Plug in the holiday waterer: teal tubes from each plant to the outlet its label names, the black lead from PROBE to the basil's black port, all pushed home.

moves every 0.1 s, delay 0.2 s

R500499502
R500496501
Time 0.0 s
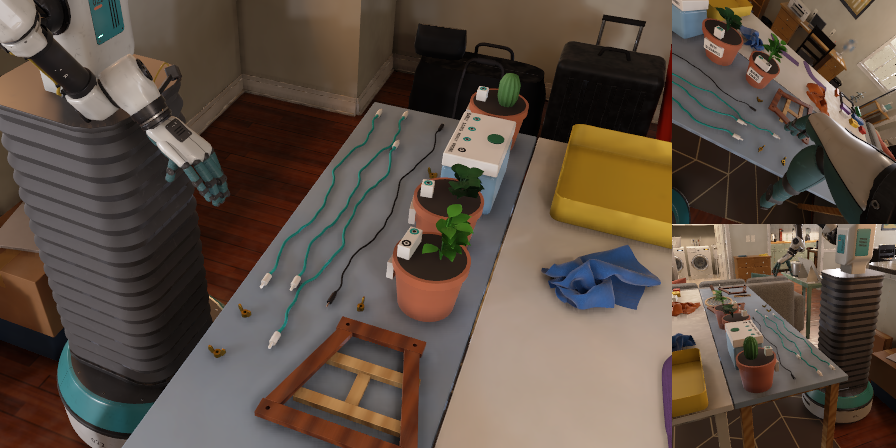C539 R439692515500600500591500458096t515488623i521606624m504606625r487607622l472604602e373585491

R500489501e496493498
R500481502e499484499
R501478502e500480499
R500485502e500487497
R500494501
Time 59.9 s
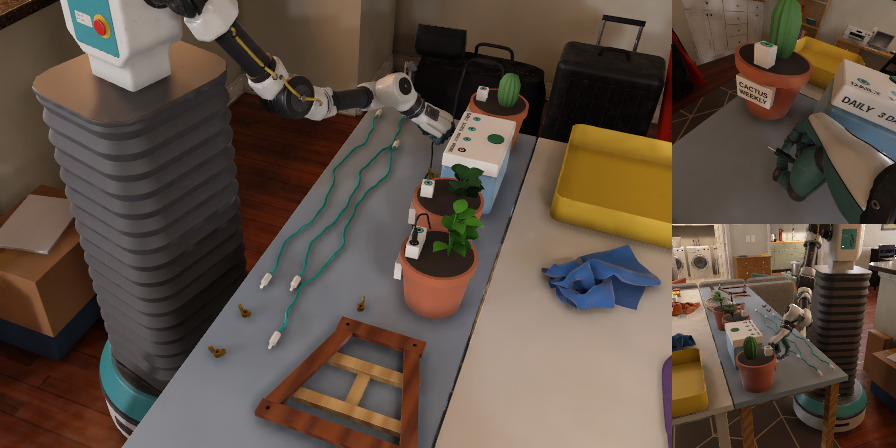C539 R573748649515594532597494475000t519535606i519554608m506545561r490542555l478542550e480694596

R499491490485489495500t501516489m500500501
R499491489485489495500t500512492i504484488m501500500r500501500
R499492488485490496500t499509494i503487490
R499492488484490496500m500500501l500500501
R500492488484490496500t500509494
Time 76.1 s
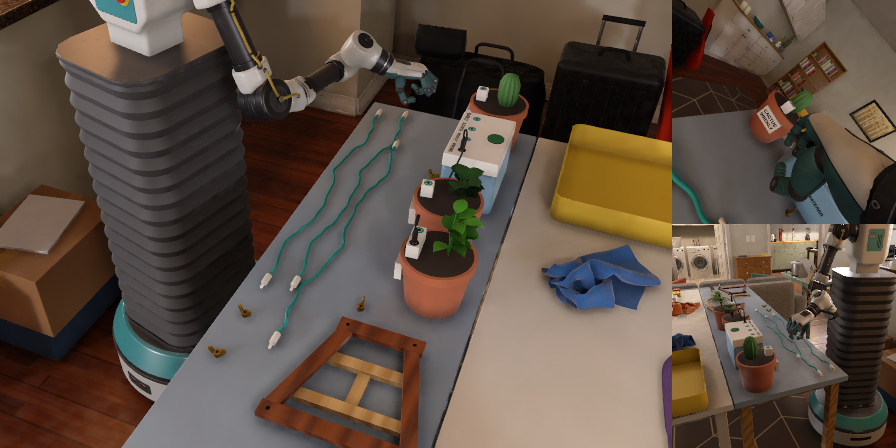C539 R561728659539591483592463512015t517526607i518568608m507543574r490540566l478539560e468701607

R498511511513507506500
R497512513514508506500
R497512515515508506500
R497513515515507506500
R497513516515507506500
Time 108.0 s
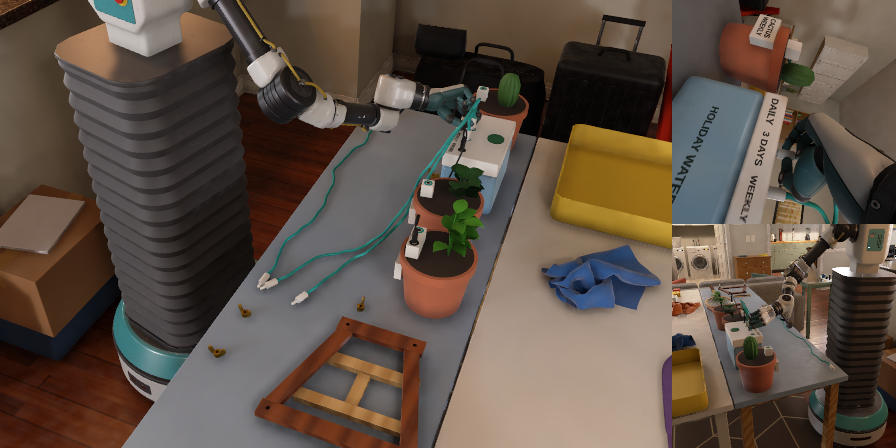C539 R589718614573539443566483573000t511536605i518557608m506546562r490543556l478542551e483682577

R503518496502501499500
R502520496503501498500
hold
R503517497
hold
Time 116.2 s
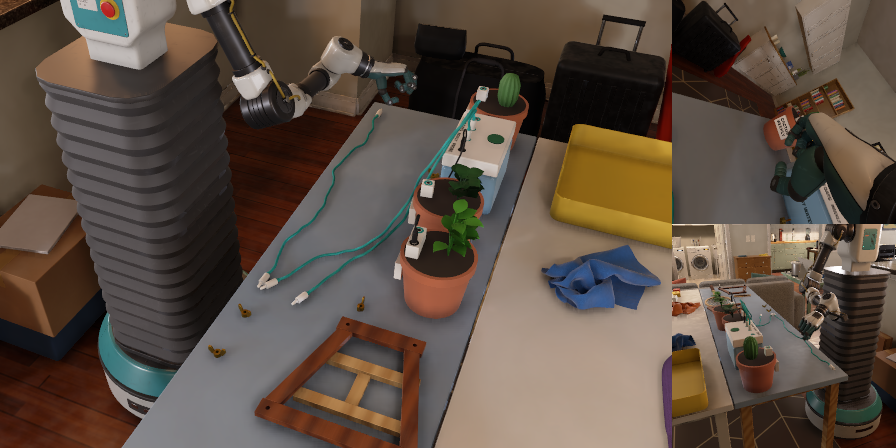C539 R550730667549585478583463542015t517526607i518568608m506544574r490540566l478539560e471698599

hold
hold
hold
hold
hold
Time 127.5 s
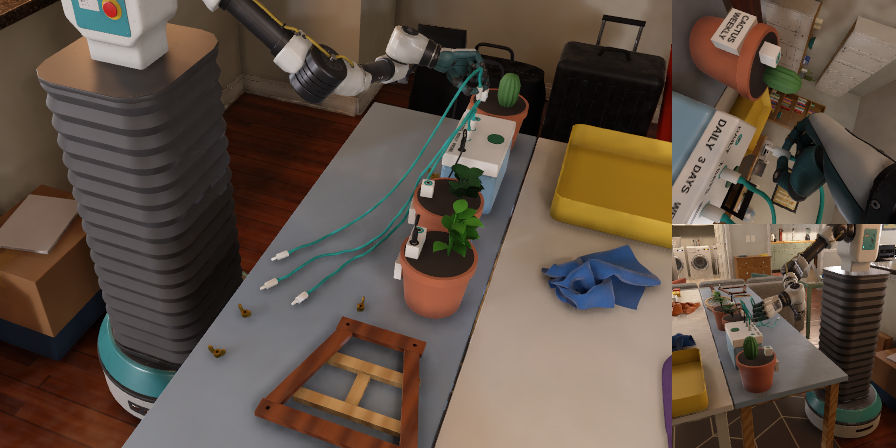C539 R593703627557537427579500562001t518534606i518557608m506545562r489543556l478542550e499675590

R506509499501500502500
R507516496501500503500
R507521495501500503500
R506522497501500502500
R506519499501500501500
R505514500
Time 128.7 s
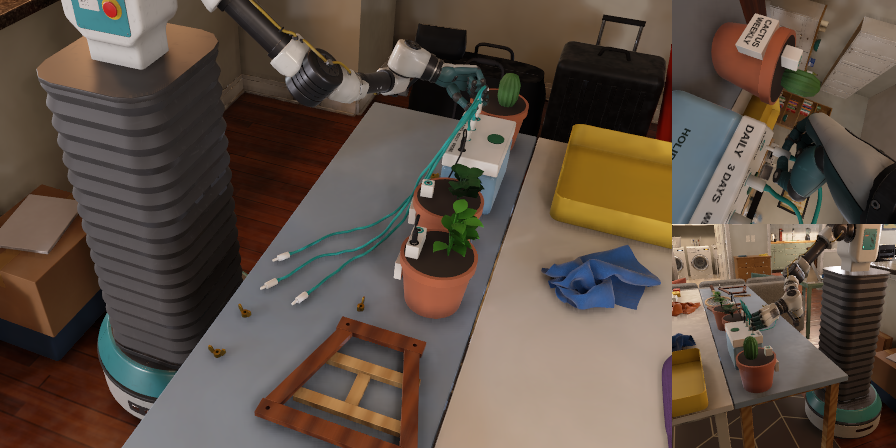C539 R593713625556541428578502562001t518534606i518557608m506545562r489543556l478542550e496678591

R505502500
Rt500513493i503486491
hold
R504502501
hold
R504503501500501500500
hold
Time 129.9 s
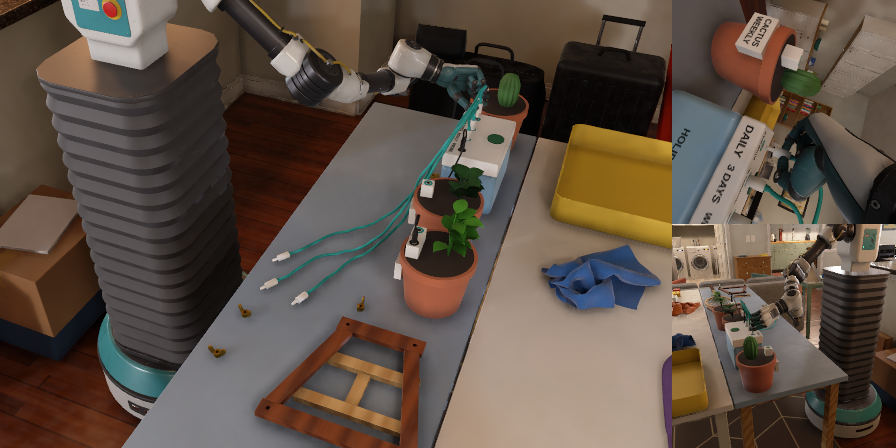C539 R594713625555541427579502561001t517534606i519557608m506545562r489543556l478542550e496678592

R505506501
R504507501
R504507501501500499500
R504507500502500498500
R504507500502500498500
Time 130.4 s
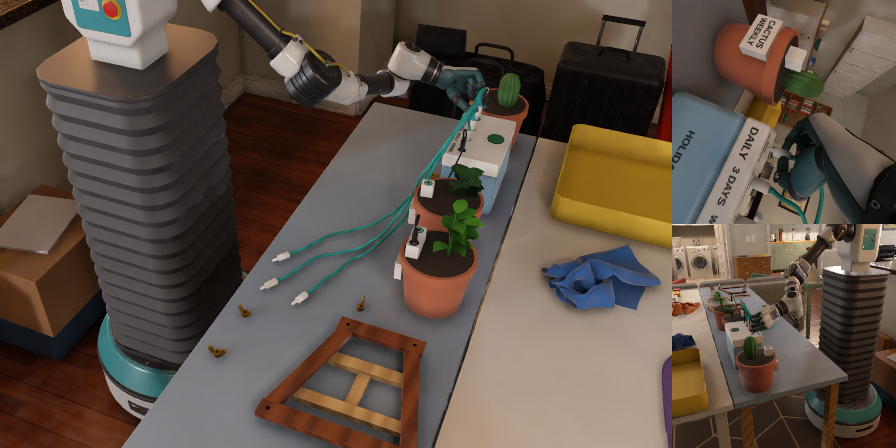C539 R593715625556541428579501562001t517534606i519557608m506545562r489543556l478542550e496679593

R504507500t502515492i503484489
Rt503518490i504481487
Rt503521487i504479484
Rt504523485i505477482
Rt505526482i506475479
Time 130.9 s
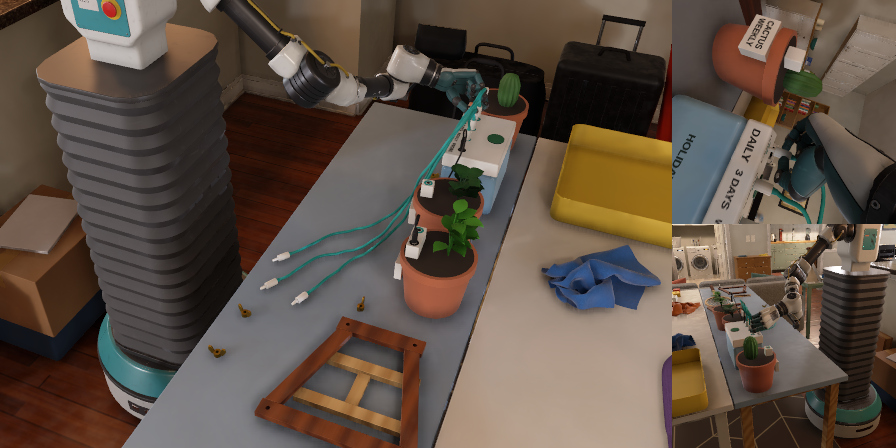C539 R594715625557541429579499562001t516535606i519557608m506545562r489543556l478542550e495680592

R503507500501500499500t505527480i506474477
R502513498504500495500
R502517498506501493500t505527481
R502515498504501495500
R503512499
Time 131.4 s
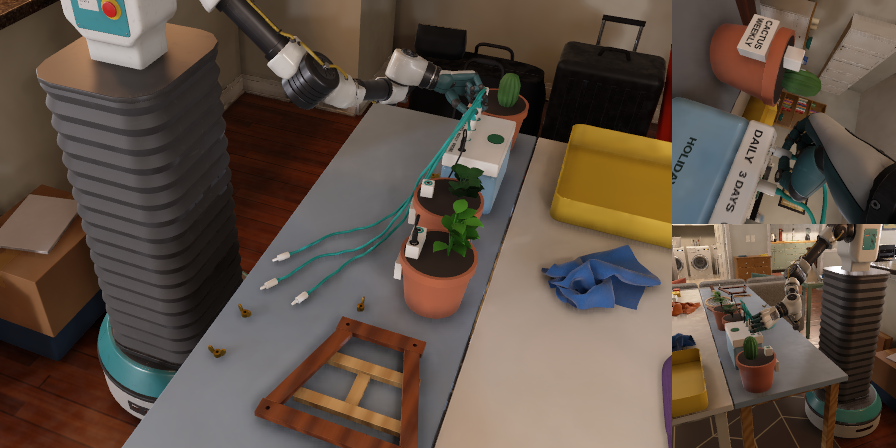C539 R593717625559541430578493562000t516536605i519557608m506545562r489543556l478542550e495680592

hold
hold
R503515498502500498500
R502518498503500496500
R501518498i506473479
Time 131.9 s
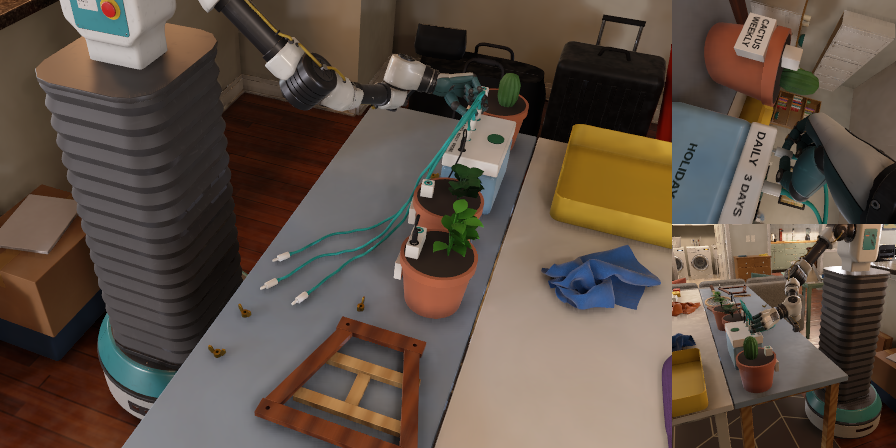C539 R593717625561541432578487561000t514536605i519558608m506545562r489543556l478542550e494681592

R502516498501501500500
hold
hold
R503518497501500499500
R503520497502500498500
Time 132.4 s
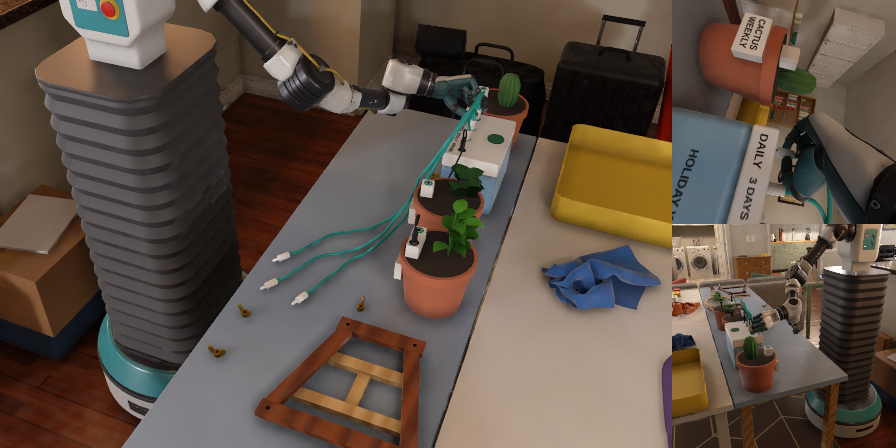C539 R593718625562540433577483561000t512537604i518558608m506545562r489543556l478542550e493682592

R503518497501501498500
hold
hold
R503512498496500506500
R504509500492500510500
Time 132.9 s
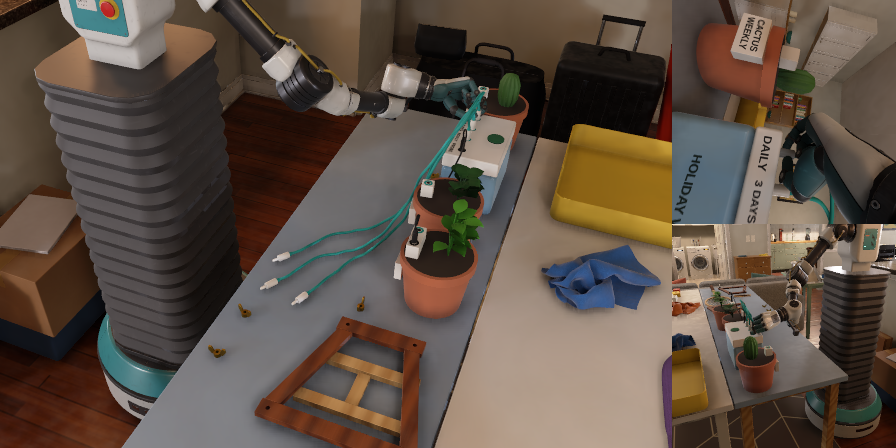C539 R593719625563540434577478560000t511538604i519558608m506545562r489543556l478542550e492683593

R504506500492501510500
R504504501495501507500
R504505500497500504500
R504505500
hold
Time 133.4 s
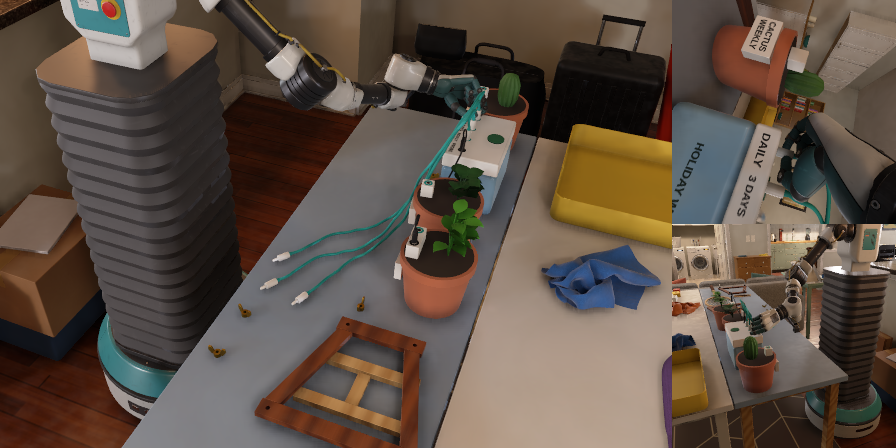C539 R593719625558541430578493562000t514537605i519558608m506545562r489543556l478542550e494681593

hold
R504503500
R504502500
R504500500
R504499501
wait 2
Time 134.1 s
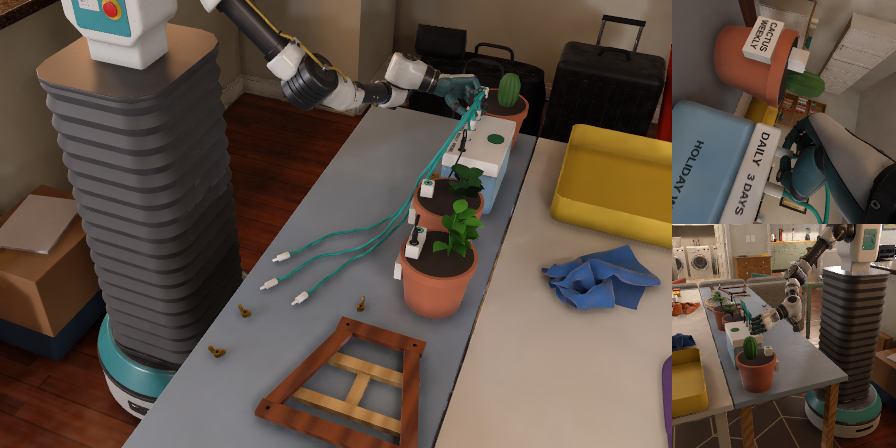C539 R593718625558542430578494562000t515537605i519558608m506545562r489543556l478542550e494681592

R504500501t503514492i503484491
R504501501t499500500i500499500
R504502501t500498500i500502500
R504503500t500496500i500504499
R504504500t500495500i499505499m500499503r500499502l500499501
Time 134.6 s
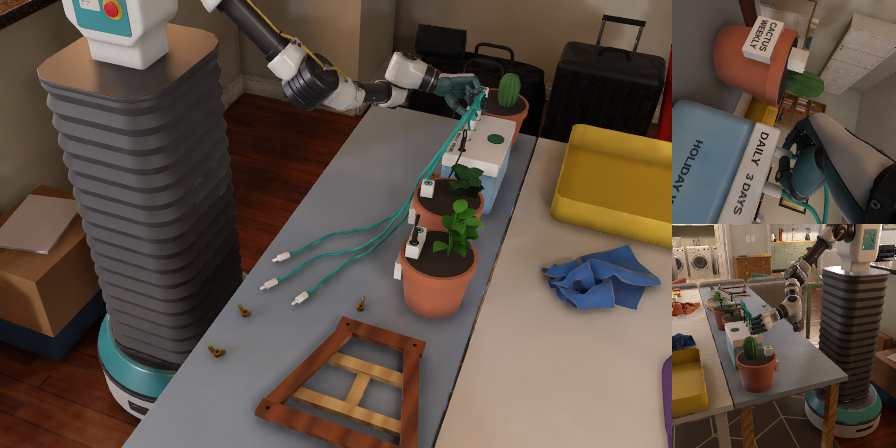C539 R593718625558541430578494562001t516535606i518558608m506545562r489543556l478542550e494681592

R504505502t501495500i499504499m500499506r501496504l501498505
R502504504t501498500i499503500m500500507r500499505l501499504
R500501506t502500500i500501500m500500506r500499503l501499506
R497498509m500500505r500501504
R495496512i500499500m500499504l501499504
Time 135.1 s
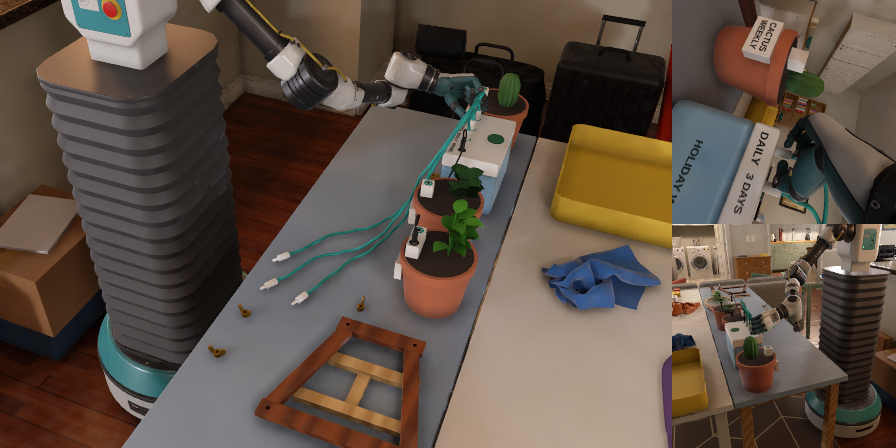C539 R593718625558541430578494562010t516529606i518565607m506544569r490541560l478540555e494681592

R494495513r500501503l500500502
R495494512m500500502r500500502l500500501
R497495509l500500501
R499496507r500499501
Rr500499501
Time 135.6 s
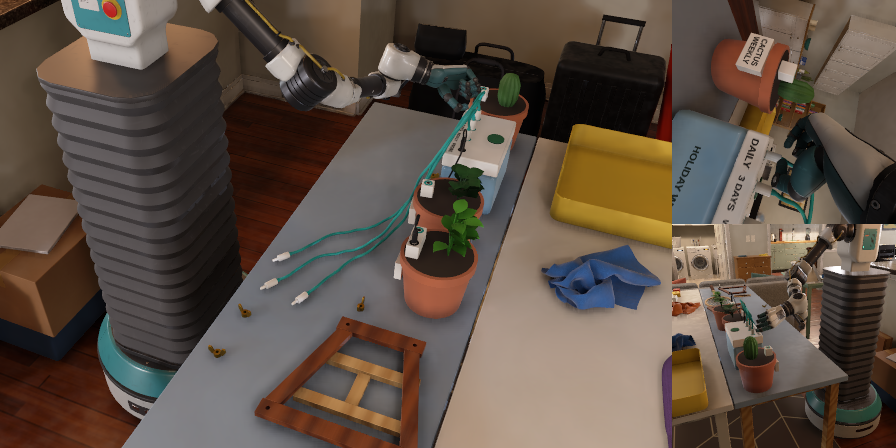C539 R588714631558541430578494562009t518530606i518564607m507543574r490541564l478539559e493682593

hold
hold
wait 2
R504503502
hold
R504503502
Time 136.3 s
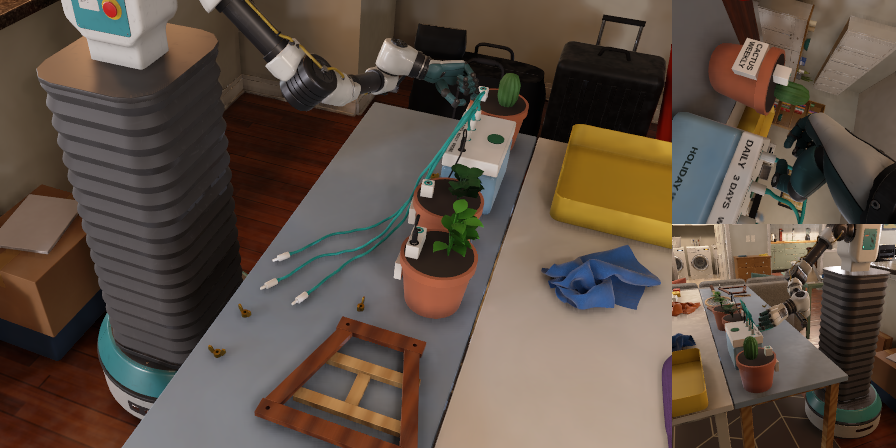C539 R588713632558541430578494562009t518530606i518564607m507544574r490540566l478539560e493682593

hold
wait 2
R496505502497500504500t500496500i500504500
R488507502495500508500
R482511501493499512500
R480513500492499515500
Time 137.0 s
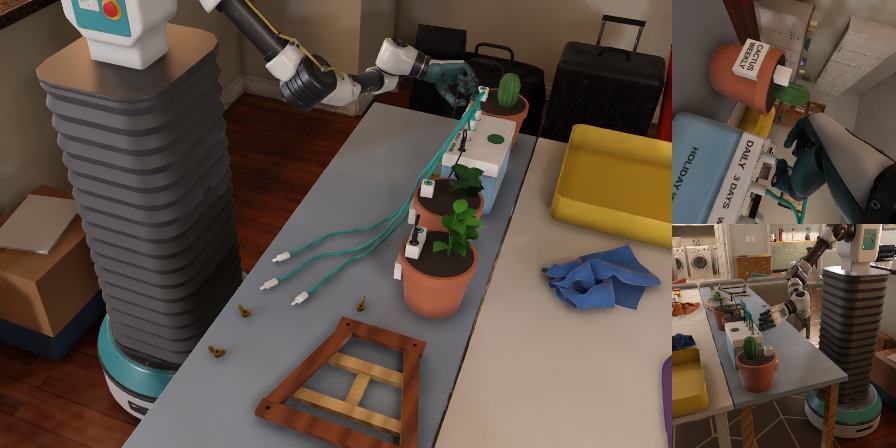C539 R586714632557542429578499562012t518528606i518566607m507544574r490540566l478539560e493682592

R481514499491499517500
R482515498492498518500
R483516497493498518500
R485515497494498518500
R485515497494498518500
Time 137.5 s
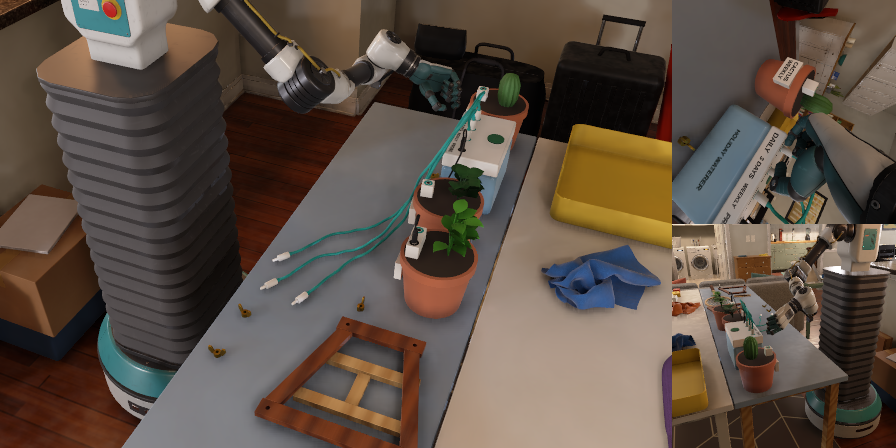C539 R574719631547546425572529563015t518526606i518568607m507544574r490540566l478539560e493681589

R485515497494498518500
R486514497494498518500
R487513497495498518500
R487512498496497519500
R486512498497497519500
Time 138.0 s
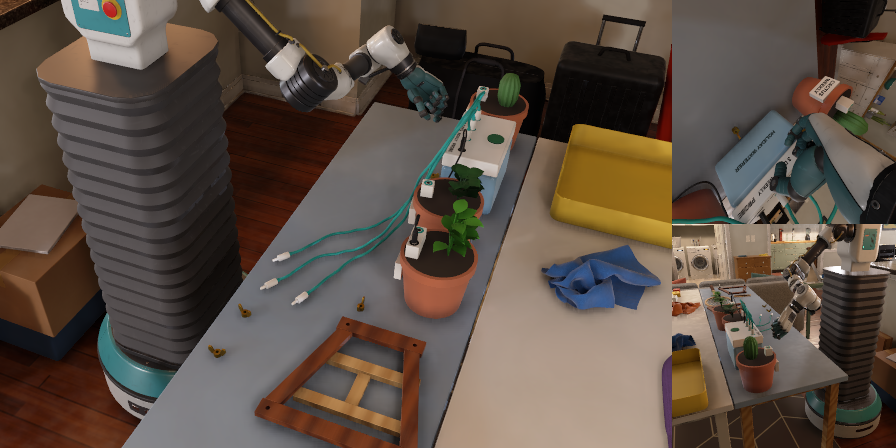C539 R565725628536550421558554561015t518526606i518568607m507544574r490540566l478539560e494680589

R486511498497497519500
R487510499497497518500
R489508500498497516500
R492507500499498513500
R495505501499498510500
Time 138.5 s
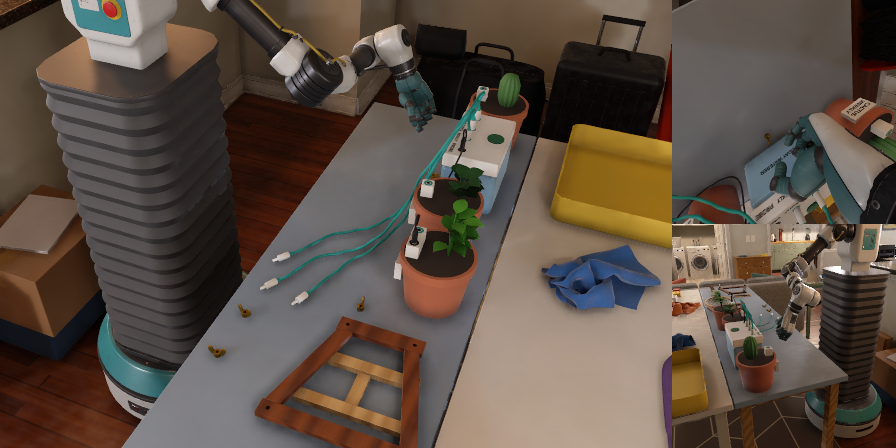C539 R555730626522555420530574560015t518526606i518568607m507544574r490540566l478539560e497676588

R498504501499499507500
R501504502500500504500
hold
R505503503
hold
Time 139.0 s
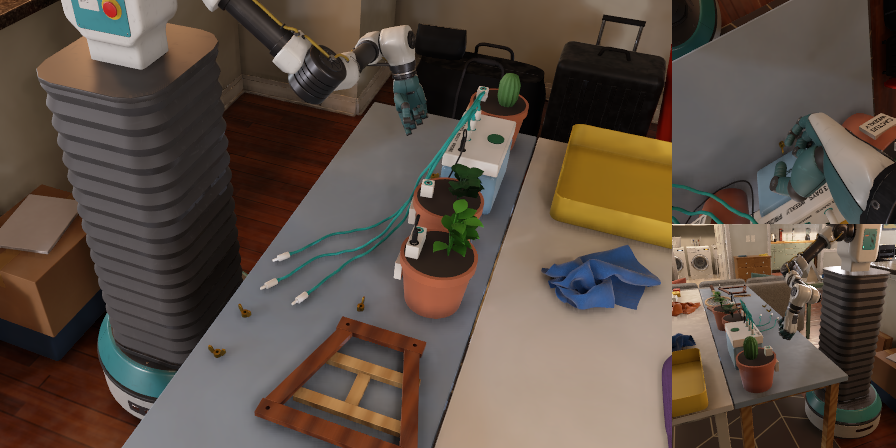C539 R551731625516557420517578559015t518526606i518568607m507544574r490540566l478539560e498675589

hold
B497501498
B488503492
B475506484
B462509476
B452511469
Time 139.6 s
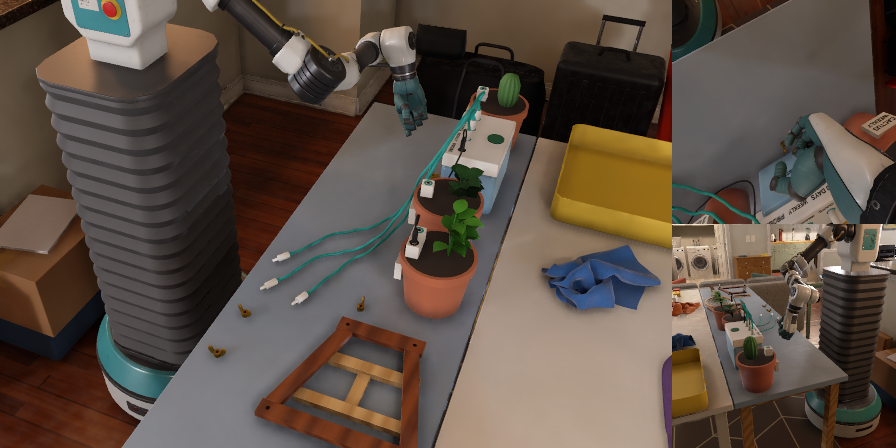C539 R549732621515557419518579559015t518526606i518568607m507544574r490540566l478539560e494674581

R501502499 B444513463
R501502501 B440515462
B439516461
B444514463
B450511466
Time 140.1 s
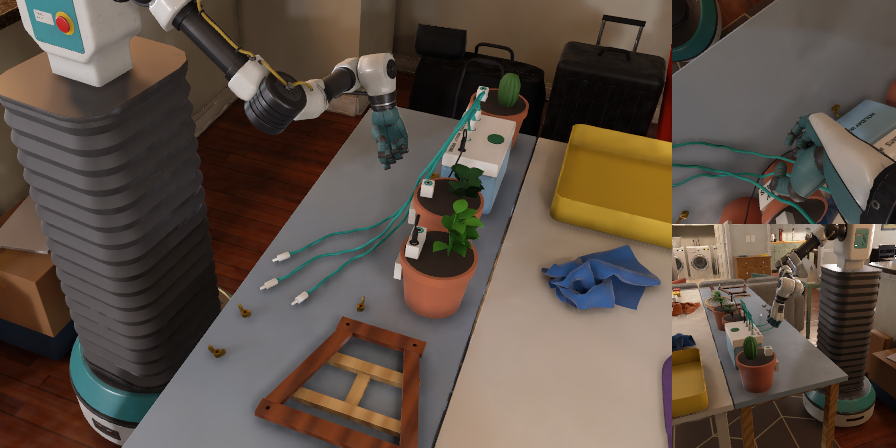C539 R528731577505558418526578557015t518526606i518568607m507544574r490540566l478539560e468674544

R503501504 B458509471
B469506479
B481504487
R496496503
R496496504499500500500
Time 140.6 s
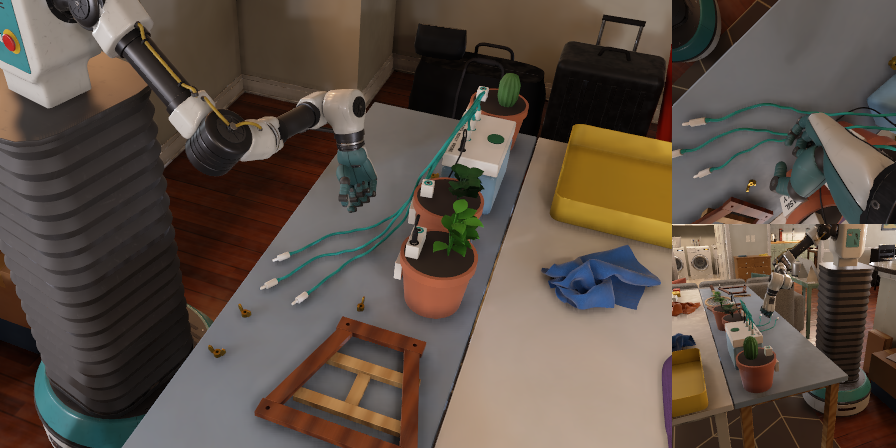C539 R510733544496558418532578554015t518526606i518568607m507544574r490540566l478539560e447672518

hold
hold
hold
hold
hold
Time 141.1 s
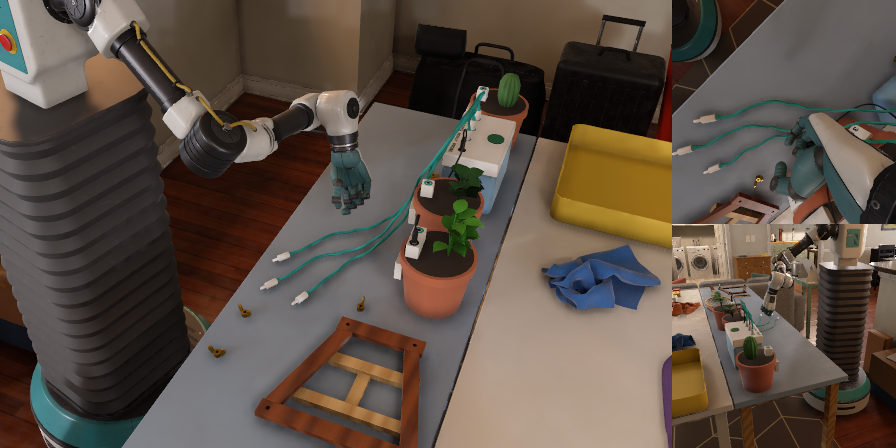C539 R508732545496557418532579553015t518526606i518568607m507544574r490540566l478539560e447671517

hold
hold
hold
R499501501500498504500
R498503500501495508500
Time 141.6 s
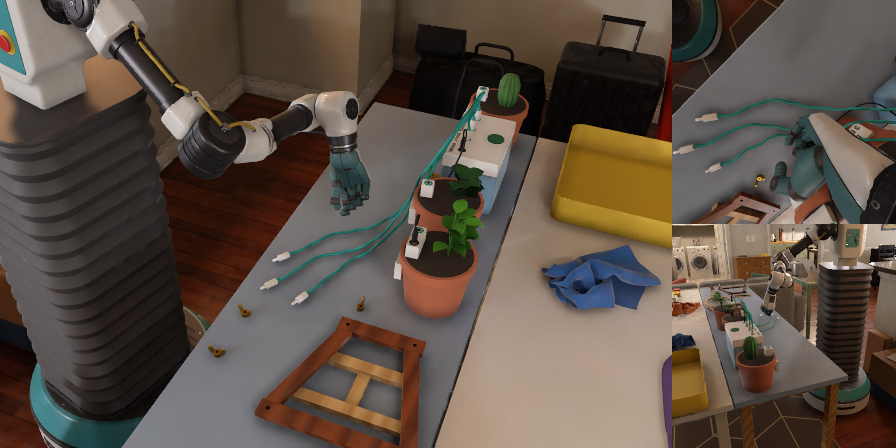C539 R508732544496557418532578553015t518526606i518568607m507544574r490540566l478539560e447671517

R497506499502493512500
R496507499502492514500
R495508499503491515500
R493508498504491515500
R492508497505491515500
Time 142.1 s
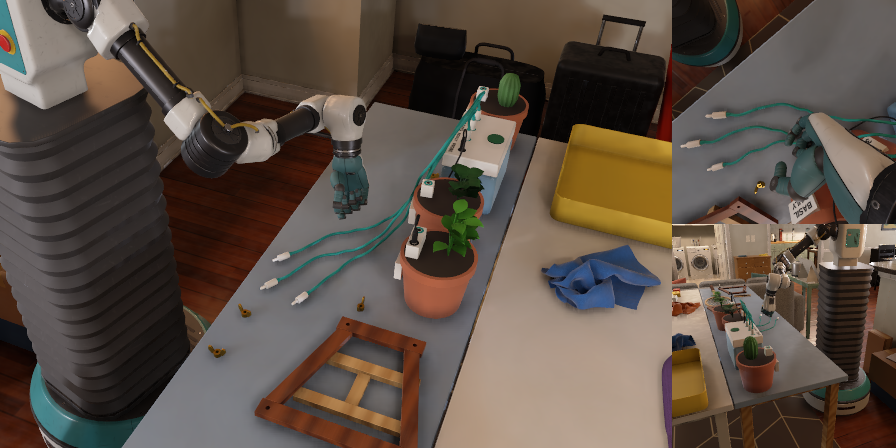C539 R507735543494558419515581557015t518526606i518568607m507544574r490540566l478539560e448673520

R492508497506491515500
R491508496507491515500
R490507495507491514500
R489506494508492513500
R488506493509492513500
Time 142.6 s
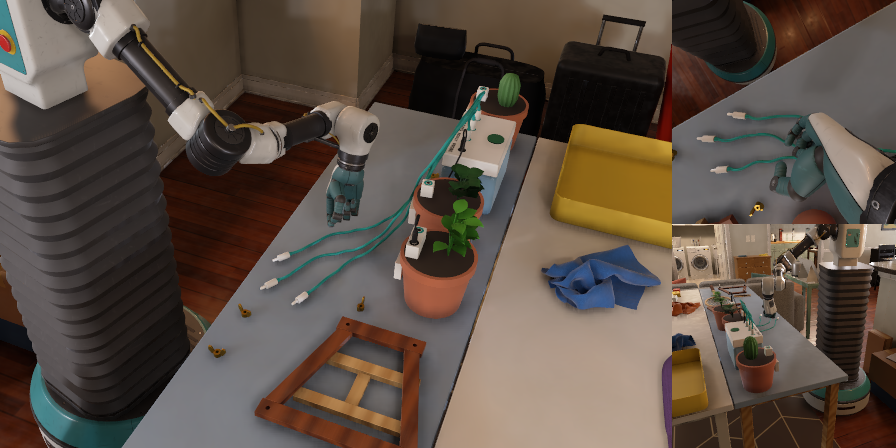C539 R502741541490564424480573565015t518526606i518568607m507544574r490540566l478539560e449674523

R488506492509492513500
R487506491510493513500
R486504490511494513500
R485503488512494513500
R485502487513495512500
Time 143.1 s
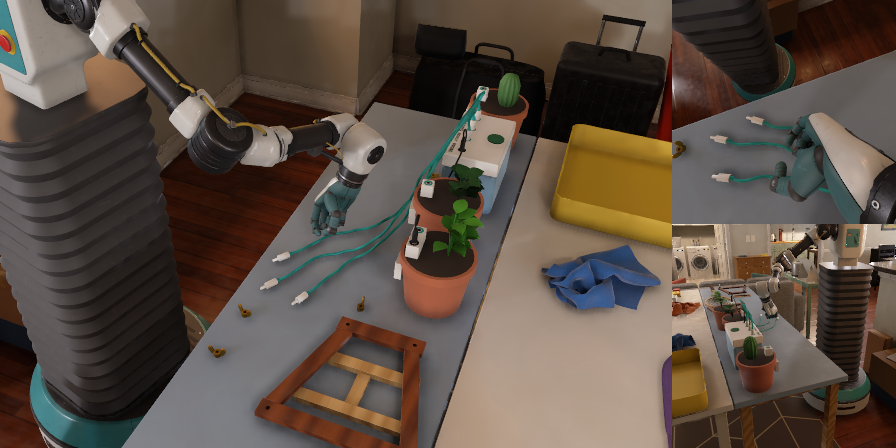C539 R496745538484573434455554571015t518526606i518568607m507544574r490540566l478539560e450671521

R484501486514495511500
R484499485515496510500
R484497484515498509500
R484494482516500507500
R484492481516501506500
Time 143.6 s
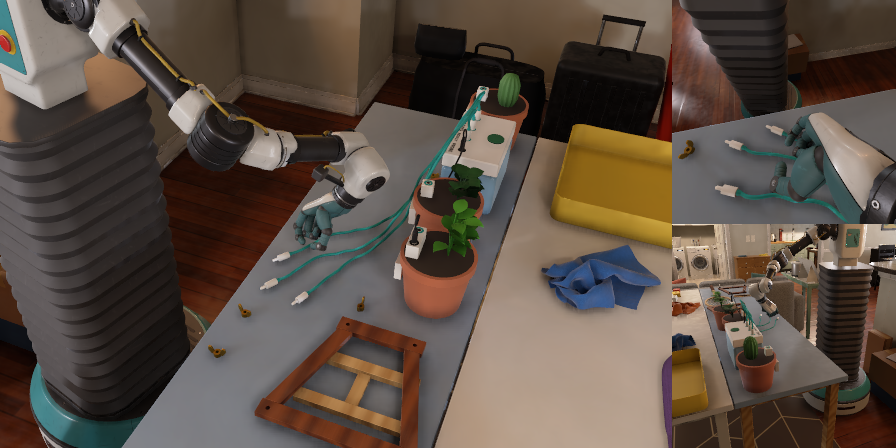C539 R488747531473583452440525576015t518526606i518568607m507544574r490540566l478539560e451665516

R485491483514501504500
R487492486510502502500
R488494490506502501500
R489497494503502500500
R492498498502501500500
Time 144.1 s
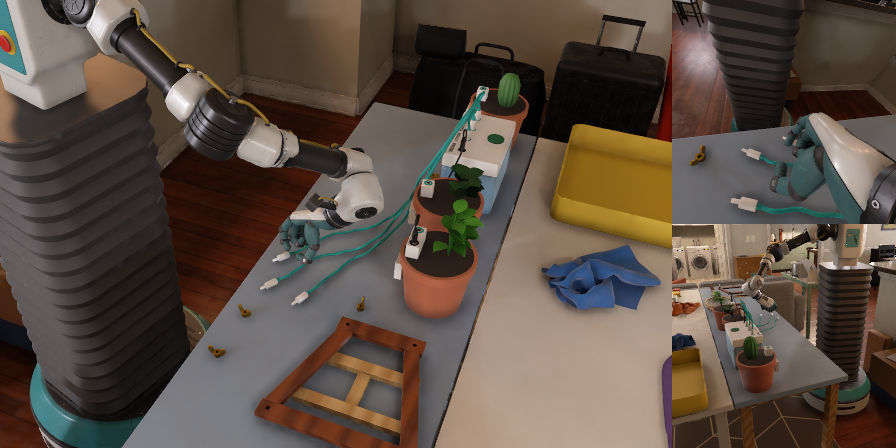C539 R481745523467590473440502580015t518526606i518568607m507544574r490540566l478539560e453653509

R496498500
hold
hold
hold
R492502497
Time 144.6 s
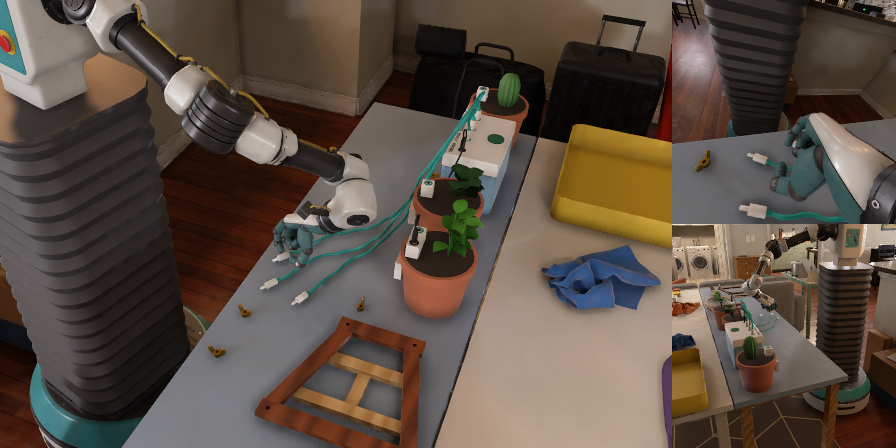C539 R479745522466591476441500581015t518526606i518568607m507544574r490540566l478539560e453651508

R484508493499499500500
R479516490
R480521490500498500500
R487523493500499500500
R495521499
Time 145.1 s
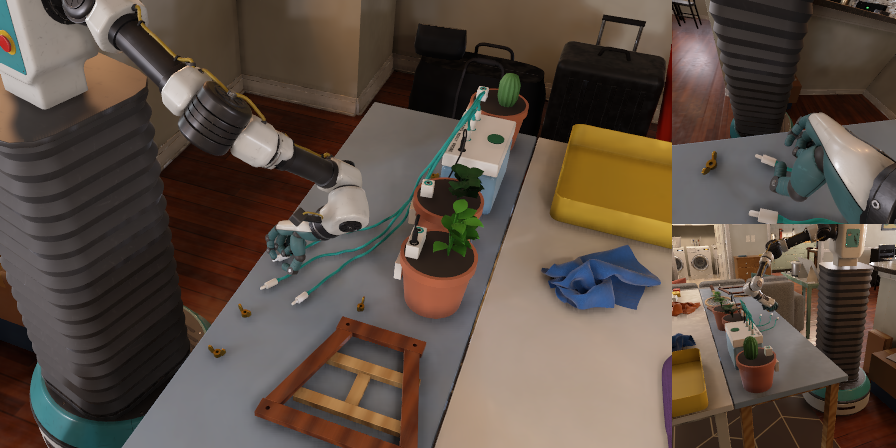C539 R474749519466591474440500580015t518526606i518568607m507544574r490540566l478539560e451652506

R498515502
R499509502
R499504501
R499502501
hold
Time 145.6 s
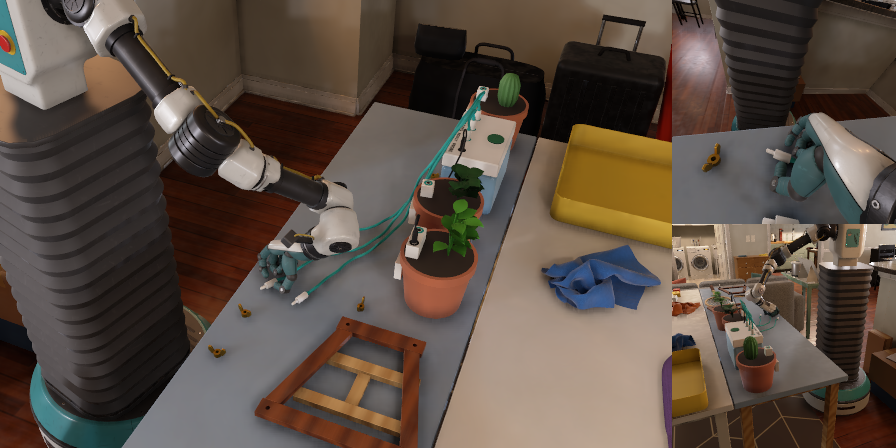C539 R471759517466591474440500580015t518526606i518568607m507544574r490540566l478539560e445664509

R499499502
hold
hold
hold
Rt499500501
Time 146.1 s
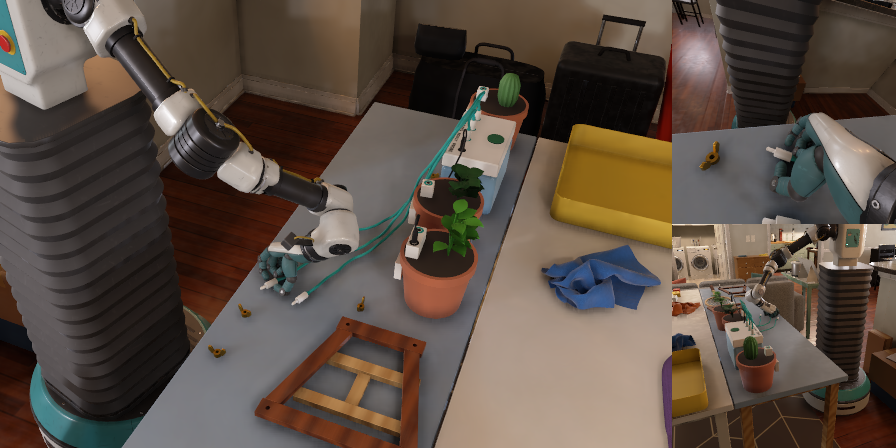C539 R471760517466591474440500580015t518526606i518568607m507544574r490540566l478539560e445665510

hold
R498496501
R497495501
R497495502
R497496501
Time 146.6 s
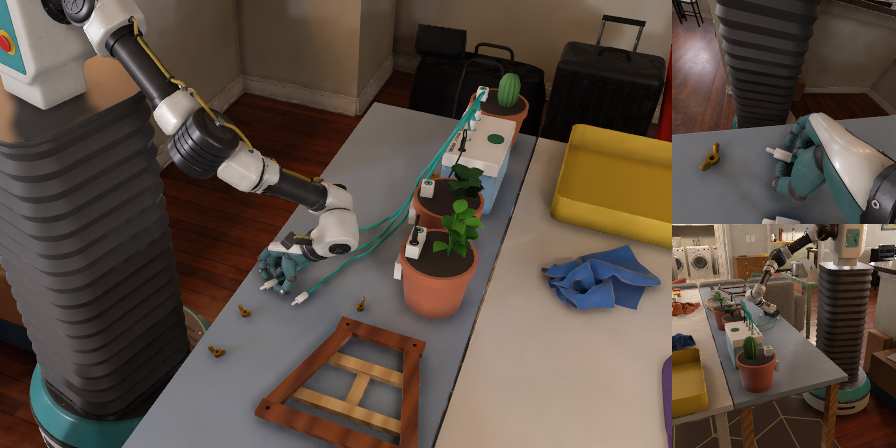C539 R470760517466591474440500580015t517526607i518568607m507544574r490540566l478539560e445664509

hold
hold
R501498502
R503500502
R502501502
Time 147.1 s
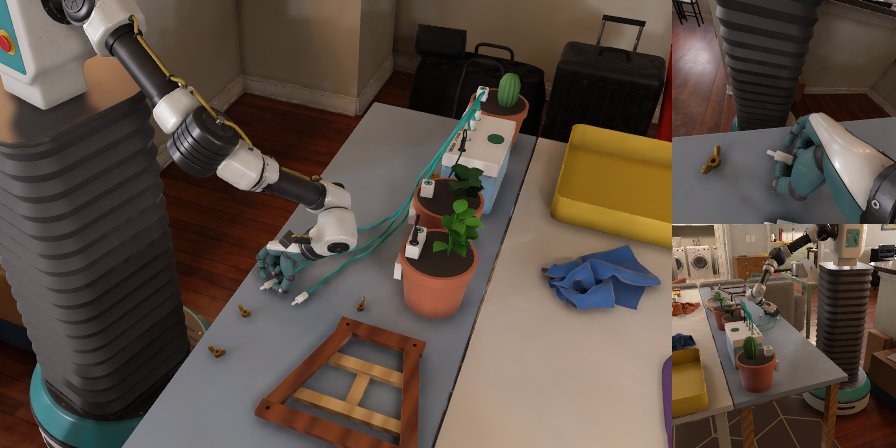C539 R470759517466591474440500580015t517526607i518568607m507544574r490540566l478539560e445663508

R500501501
hold
hold
Rt500505500i500495500
hold
Ri500495500
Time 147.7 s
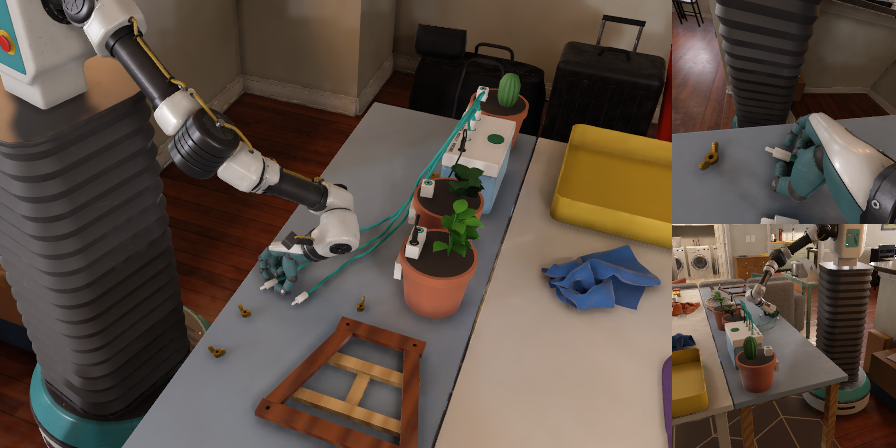C539 R471760517466591474439500580014t517526606i518568607m507544574r490540566l478539560e445665510

Ri501495500
Ri501495500
Rt500502500i501495500
Rt500503500i500495500
Ri500495500
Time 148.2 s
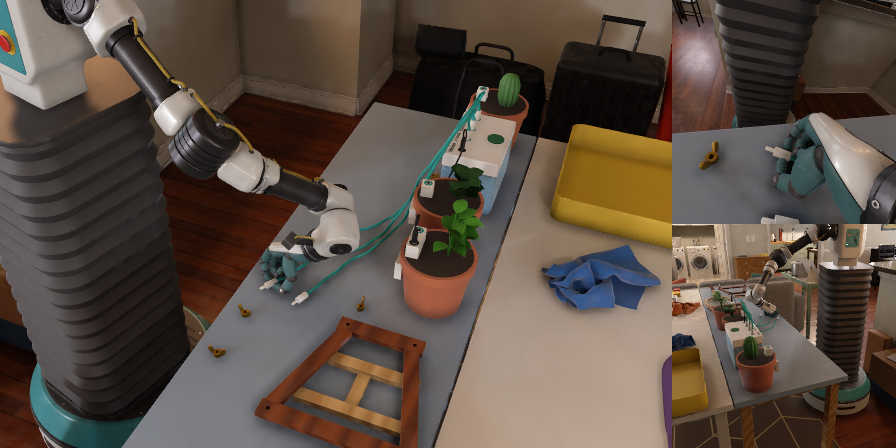C539 R471760517466591474440500580005t518531606i519559608m507544574r490540566l478539560e445665510

Rt501511495i502490494m500500498r500500499l501500499
Rt502522487i504481486m500500497r500500497l501500497
Rt503526483i505478482m500500497
Rt503522487i504480486m500500497r500500497l501500497
Rt502517491i503483490m500500497r500500497l501500497
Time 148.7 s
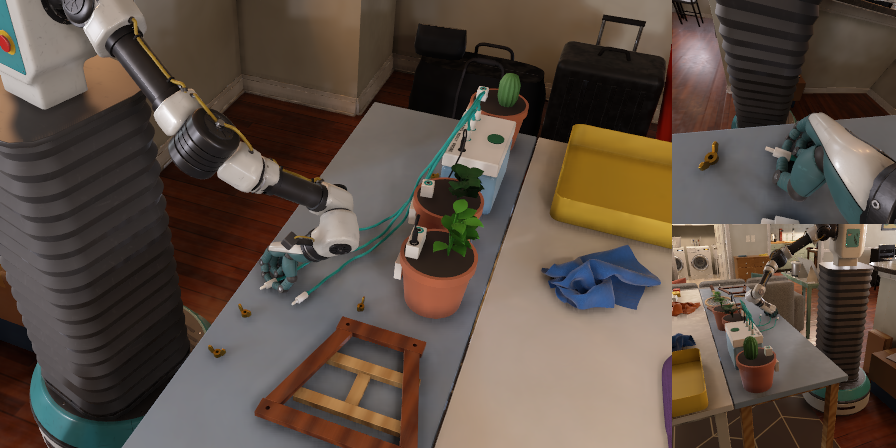C539 R471760517466591474440500580001t518534606i519556607m507544573r490540564l479539559e445666510

Rt501513493i502487492m500500497
Rt502516491i504484490m500500497r500500497l500500498
Ri503484490m500500497l500500498
Rt501514493i501486492m500500497r500501497l500500498
Rt502516491i504484490m500500497l500501498
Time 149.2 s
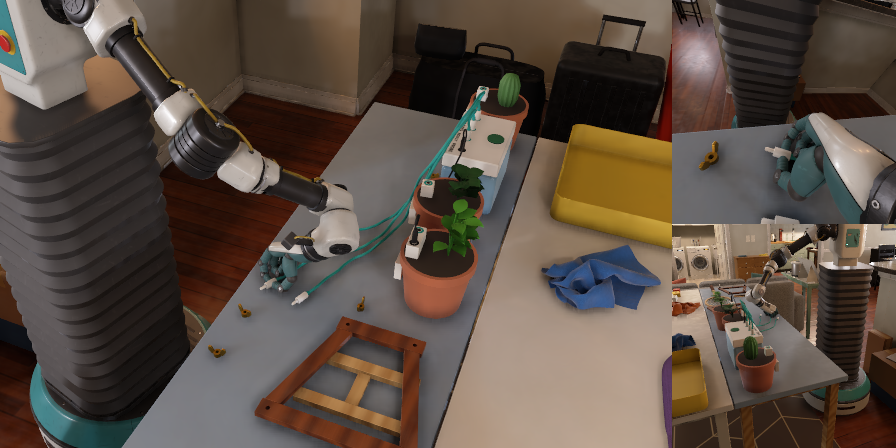C539 R471760517466591474440500580001t518534606i519557608m507544567r490540559l479539554e445665510

R500497501500499501500t502521487i504480486m500500497
R501493502500499502500t502518490i503483489r499501498l500501499
R503486505499499504500t502513493i503487492m500501498l500501499
R508477511497498507500r500501499
R513471519494496507500r500502499l500501499
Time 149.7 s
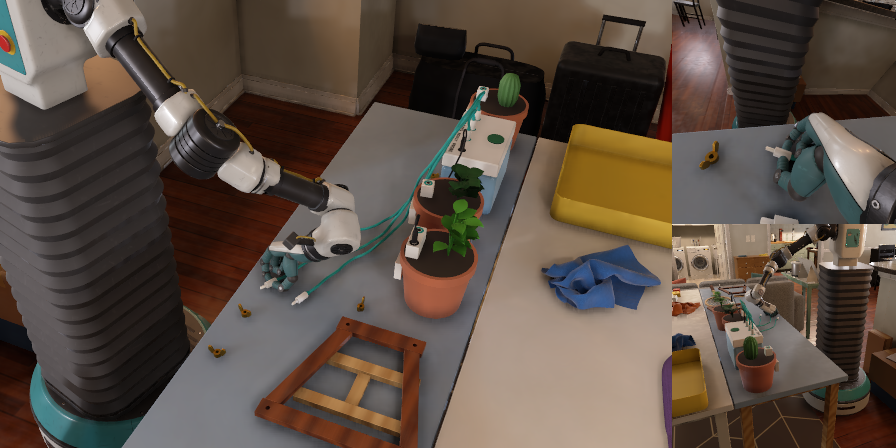C539 R471759517465590474439499579001t518534606i519557608m507544563r490541556l479541552e446666511

R519469529489493503500
R523471534487491497500
R523474535487492492500
R521478533488493488500
R520480532490494486500
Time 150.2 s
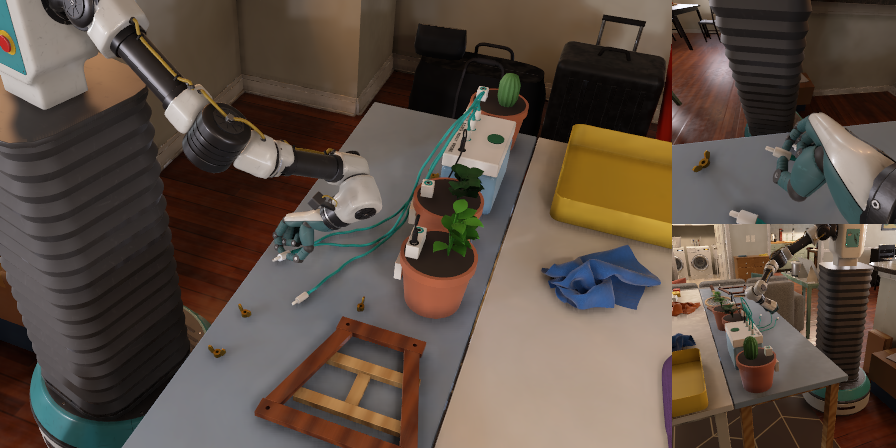C539 R481746529465583457431508572001t518534606i518557608m507545562r490543555l478542551e451665516

R520480532492495485500
R519480531493497484500
R518480530494498482500
R517480529496500482500
R517480527497501482500
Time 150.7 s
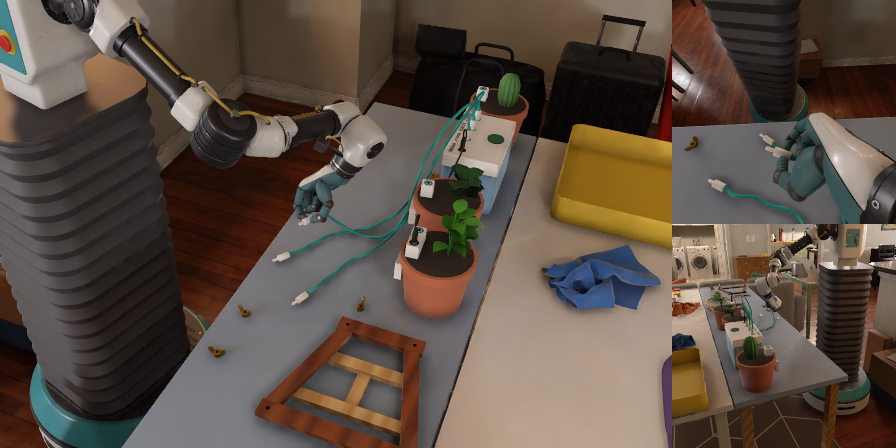C539 R493736545491580441432538562001t518534606i518557608m507545562r490543555l478542551e453666519

R516481526498502482500
R514481525499503482500
R514481525501504482500
R514481524502504482500
R514482523503505482500
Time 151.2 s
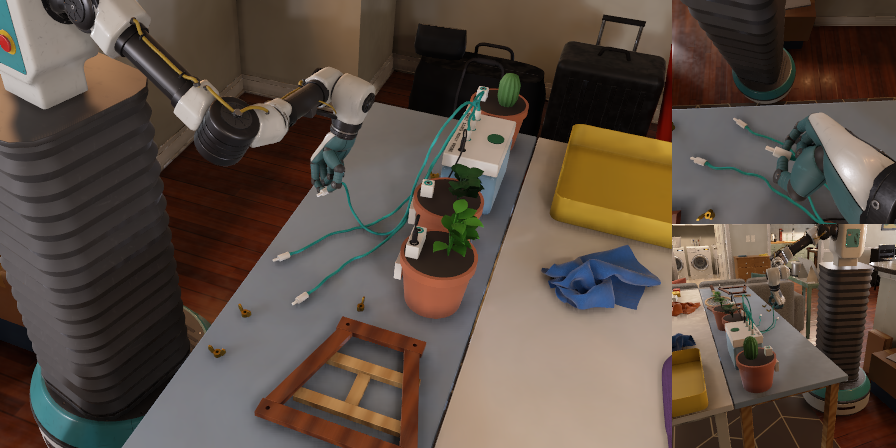C539 R502727557512577438447558562001t518534606i518557608m507545562r490543555l478542551e454666520

R513483521504506483500
R513483520505506484500
R513484518505506485500
R511487515505506487500
R509491511504505489500
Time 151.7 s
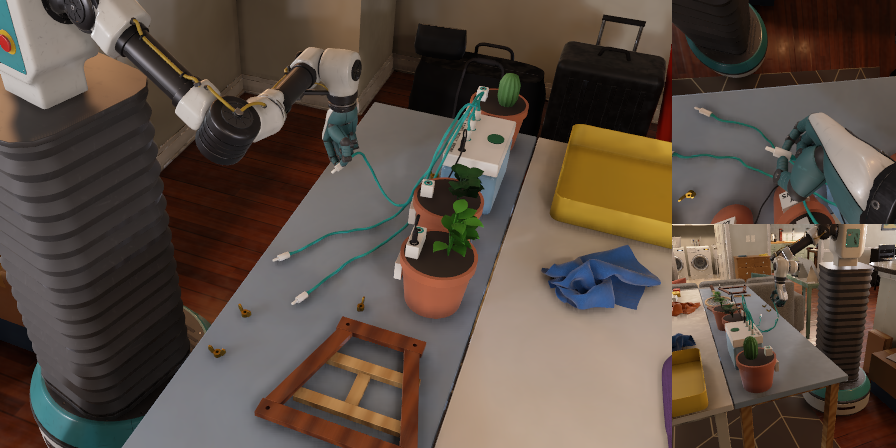C539 R510718568530574440474567569001t518534606i518557608m507545562r490543555l478542551e454666521

R506493508503503492500
R504495505502502495500
R502497502501501497500
hold
hold
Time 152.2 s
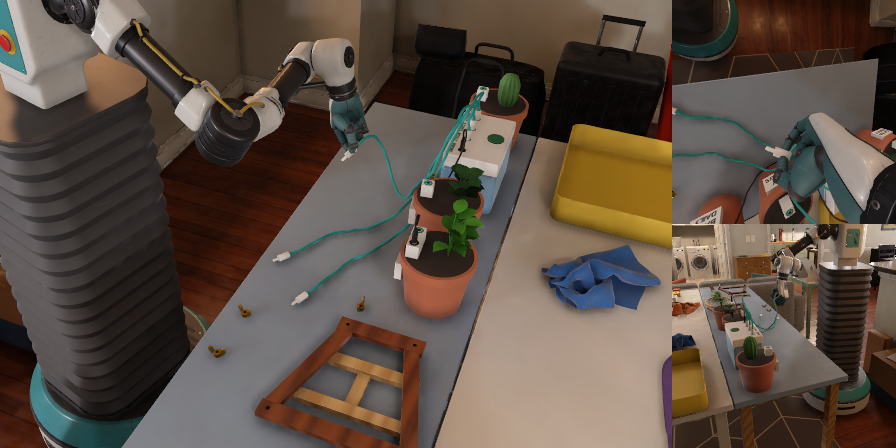C539 R515714573538572442491565575001t518534606i518557608m507545562r490543555l478542551e454667521

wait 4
R499499500
hold
R499499501
hold
hold
